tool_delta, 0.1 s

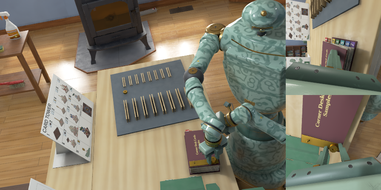R 115 1177 820, -1 100 0, 86 1 51, 33. L 111 1184 985, -79 60 14, 59 80 -10, 0. Base. Camera 1257, -11 67 73, 99 16 0

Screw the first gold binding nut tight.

R501500501500500444500 L500502502499500500501 B500500500
